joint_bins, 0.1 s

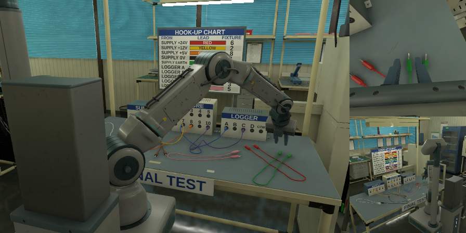R joints 45 47 -1 73 24 35 -43, 608 -481 61, 48 -17 -86, -33 -94 0, 28. Torso joints 414. Base. Camera -499 -311 466, 93 26 -28, 27 -96 0

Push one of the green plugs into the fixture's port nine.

127 131 126 130 128 124 131 65 128 128 128 128
